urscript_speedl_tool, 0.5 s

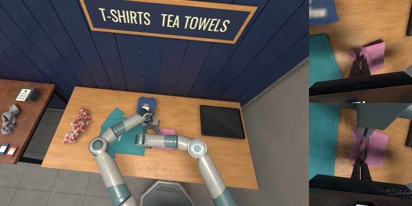R 58 1130 238, 43 90 10, 90 -42 -9, 5. L 65 1129 338, 40 90 -18, 90 -42 -8, 7. Base. Camera 1970, 3 88 47, 100 -4 0

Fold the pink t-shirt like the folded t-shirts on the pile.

speedl(in_tool([0.000, 0.002, 0.001, 0.00, 0.00, 0.00]), a=5) # right
rq_move(255) # right
speedl(in_tool([0.000, 0.004, 0.002, 0.00, 0.00, 0.00]), a=5) # left
rq_move(243) # left
set_base([0.000, 0.000, 0.000])
